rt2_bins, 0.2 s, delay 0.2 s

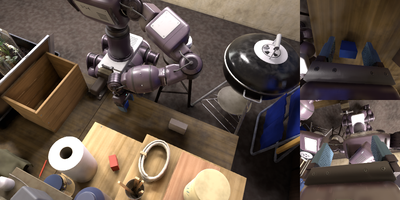R 382 74 633, 0 0 -100, 0 -100 0, 94. L 507 324 53, 0 26 -97, 100 -1 0, 66. Camera 948 637 995, -47 -19 -86, -42 91 2

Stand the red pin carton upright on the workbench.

0 128 128 128 128 128 128 0 158 134 149 128 128 107 75
